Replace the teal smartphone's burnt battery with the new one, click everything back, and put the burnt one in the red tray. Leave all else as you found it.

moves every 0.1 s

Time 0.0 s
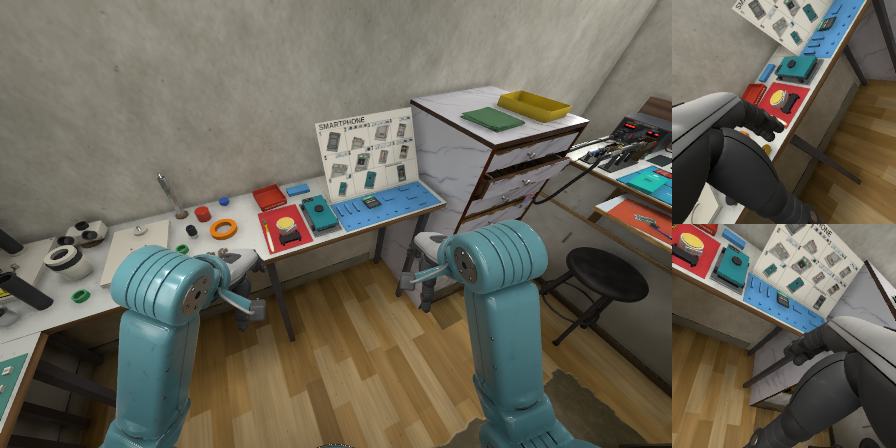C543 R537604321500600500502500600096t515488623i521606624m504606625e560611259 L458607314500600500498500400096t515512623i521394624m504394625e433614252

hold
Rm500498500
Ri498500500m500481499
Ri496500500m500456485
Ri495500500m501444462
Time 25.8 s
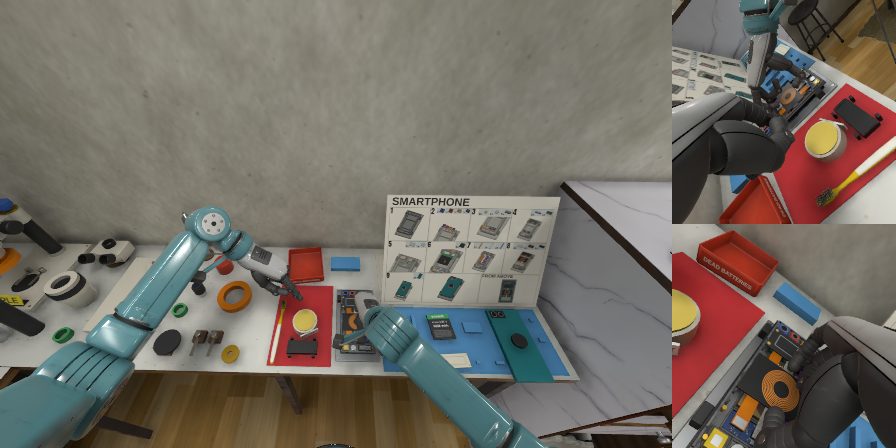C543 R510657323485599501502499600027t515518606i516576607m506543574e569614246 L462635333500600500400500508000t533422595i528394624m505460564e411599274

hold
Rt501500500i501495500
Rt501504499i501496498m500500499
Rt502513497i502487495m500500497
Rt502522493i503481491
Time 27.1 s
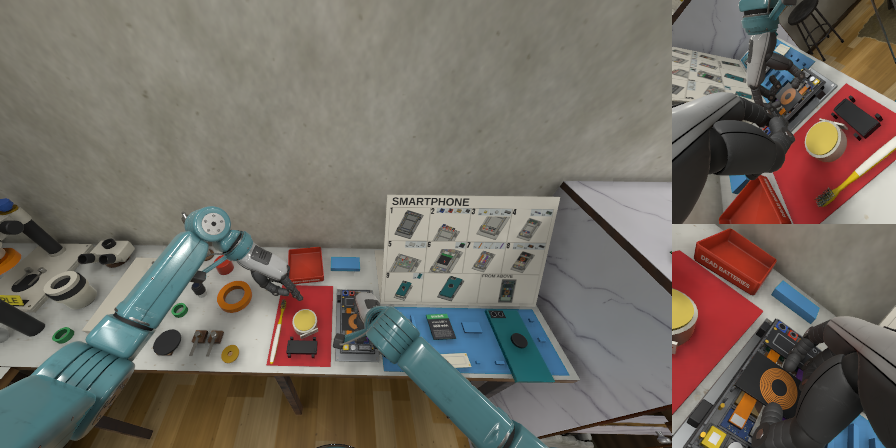C543 R511657323485599501503500600024t517520607i519573608m506544566e569614246 L462635333500600500400500508000t533422595i528394624m505460564e411599274

R498497501m500500497
R499496501
R499495501
R499494501m500501499
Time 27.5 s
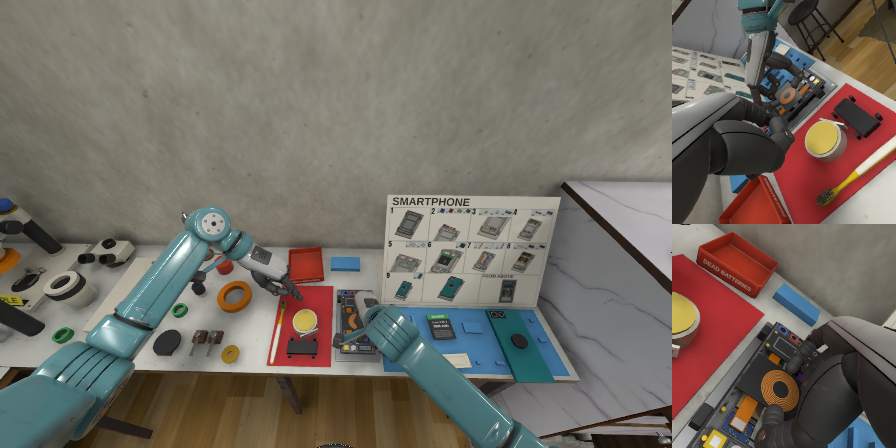C543 R510656323484599501502500600024t516520608i517573608m506544563e569614246 L462635333500600500400500508000t533422595i528394624m505460564e411599274

R500495500
R501497500
R501497500
hold
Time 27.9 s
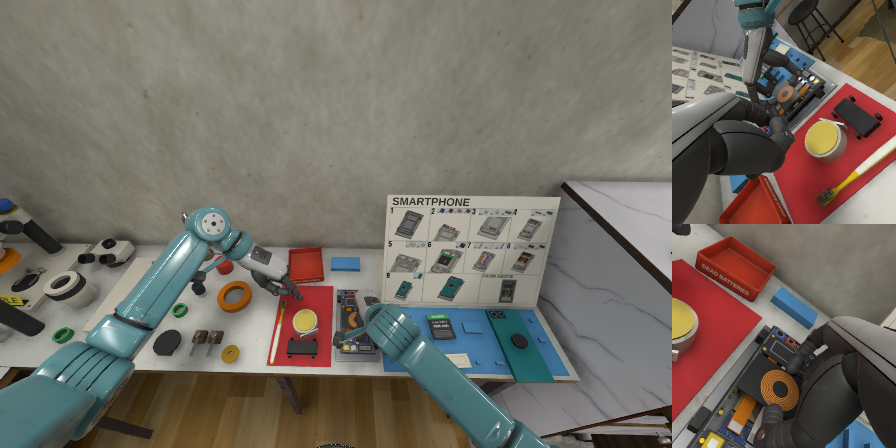C543 R510654323484599501502499600024t517520608i517573608m506545563e569614247 L462635333500600500400500508000t533422595i528394624m505460564e411599274

hold
hold
R507499500t501520492i503481491
R516497499t500516493i502485493
R529498499t500513495i502487495
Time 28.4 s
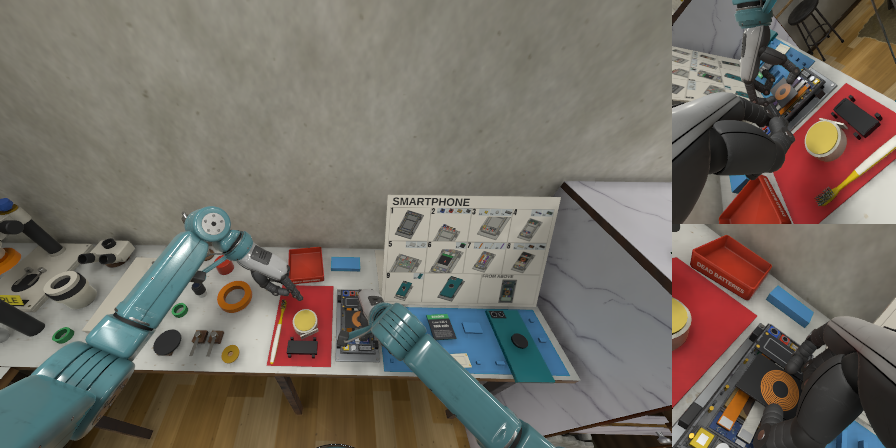C543 R514653323484599501502499600024t517520608i517573608m506545563e572614246 L462635333500600500400500508000t533422595i528394624m505460564e412599274

R540502499t500511495i501489495e534493493
R550504499t500509496i502490496
R557503499t500508497i501491497
R560503498499499500500i501491497
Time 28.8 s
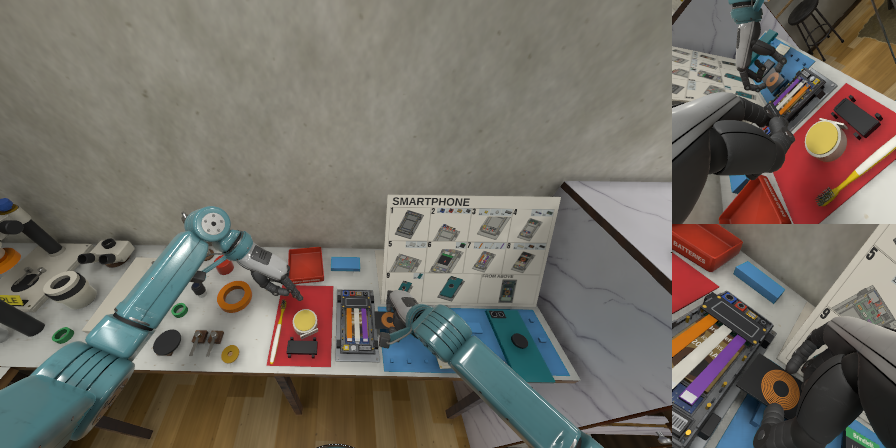C543 R534654323484599501502499600024t517520607i517574608m506545563e588610241 L462635333500600500400500508000t533422595i528394624m505460564e411599274

R560504498t500507498i501492497
R560504499t499506498
R560504499
R560504499500499500500i501493497e538469491
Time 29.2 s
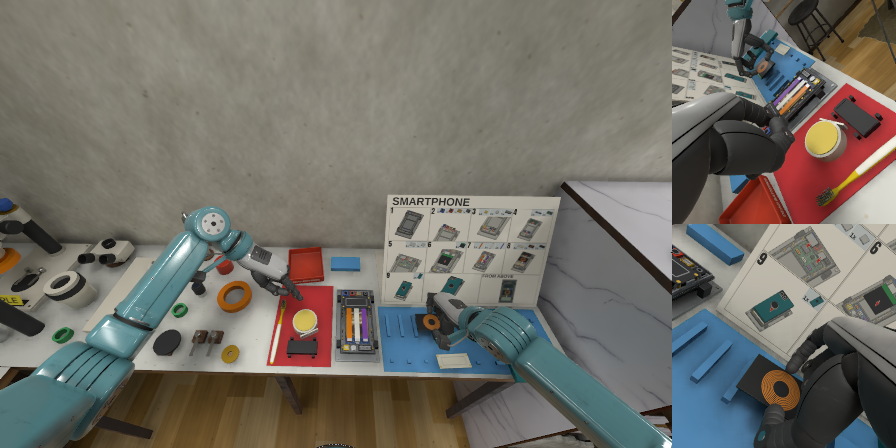C543 R560656322484599500501500600024t516520607i517573608m506545563e606599236 L462635333500600500400500508000t533422595i528394624m505460564e412599274

R558504499t500506498e534468494
R551506499e525473496
R541509499
R526512499i501493498
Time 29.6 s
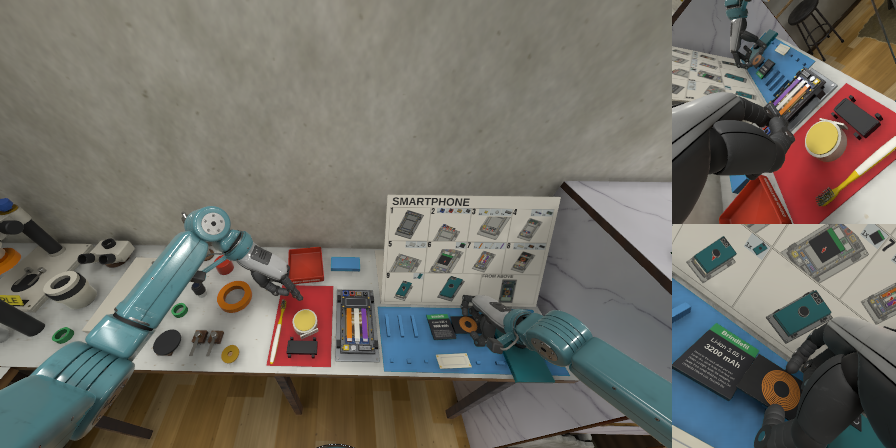C543 R582659322484599500500500600024t516520607i517574608m506545563e617588234 L462635333500600500400500508000t533422595i528394624m505460564e411599274

R512514499t500504499i500495499
R503509500t500501500i500498500
R500503500t500499500i500501500
Rt500499500i500502500
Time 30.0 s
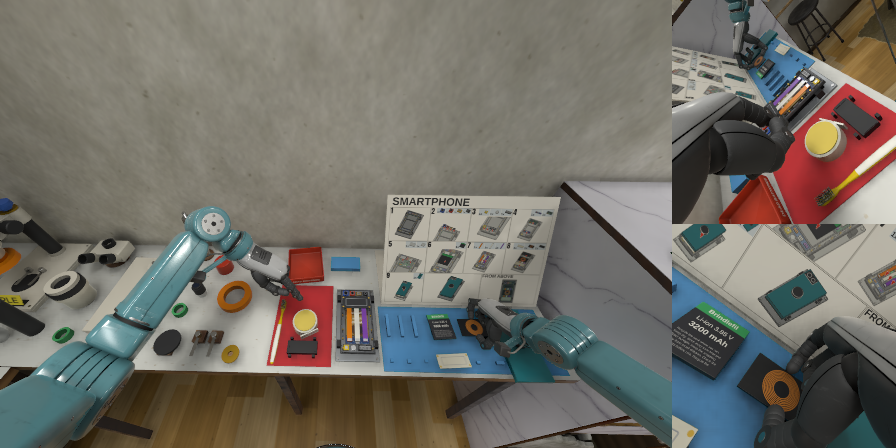C543 R585662322484599500500500600025t516519607i517573608m506545563e617588235 L462635333500600500400500508000t533422595i528394624m505460564e412599274

Rt499498500i500503500
Rt500498500
Rm500500501
Rm500499505
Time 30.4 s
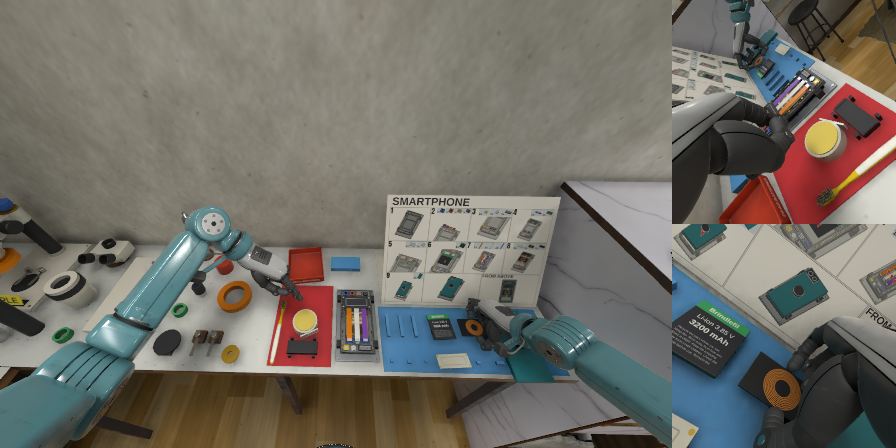C543 R585662322484599500500500600028t516517607i517576608m506545563e617588235 L462635333500600500400500508000t533422595i528394624m505460564e412599274

Rm500500506
Rm500500506
Rt500501500m500500506
R499499500m500499505
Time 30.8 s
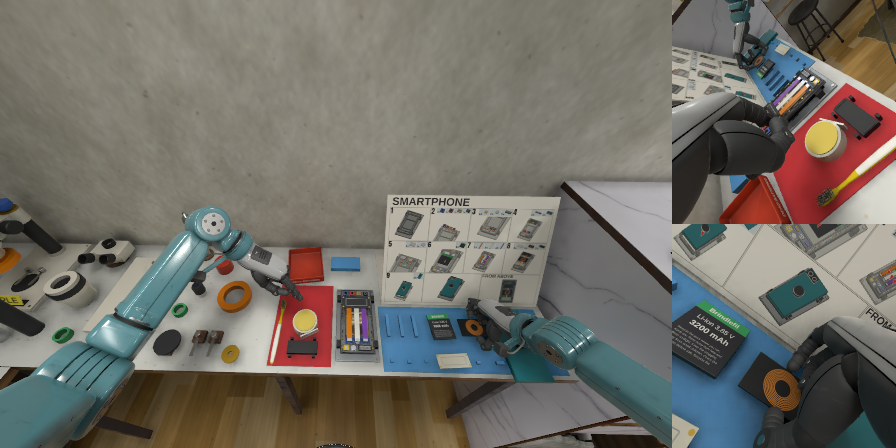C543 R585662322484599500500500600028t516517607i517576608m506544571e617588235 L462635333500600500400500508000t533422595i528394624m505460564e412599274

R497493501
R491487502t501503500i500497500m500500502
R477487505t500503499i500497499
R463490507t501510498i501490497m500500498
